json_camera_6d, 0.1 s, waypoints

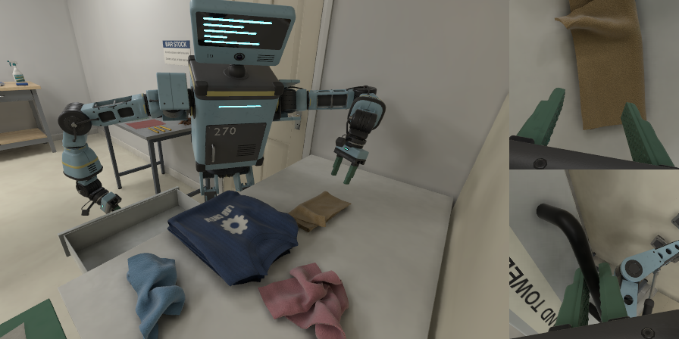R -553 212 1037, 74 67 7, -52 50 69, 12. L 317 26 881, -23 90 36, -35 -43 83, 60. Base. Camera 1353, 4 -90 -43
{"right": {"position": [-0.553, 0.212, 1.037], "rotation": [-0.429, 0.552, -0.715, -0.520, 0.497, 0.695], "gripper": 0.012}, "left": {"position": [0.317, 0.026, 0.881], "rotation": [-0.905, -0.066, -0.419, -0.354, -0.427, 0.832], "gripper": 0.060}, "base": [0.000, 0.000, 0.000]}

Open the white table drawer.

{"right": {"position": [-0.562, 0.209, 1.044], "rotation": [-0.430, 0.552, -0.714, -0.518, 0.497, 0.696], "gripper": 0.000}, "left": {"position": [0.317, 0.026, 0.881], "rotation": [-0.900, -0.066, -0.430, -0.362, -0.435, 0.825], "gripper": 0.060}, "base": [0.000, 0.000, 0.000]}
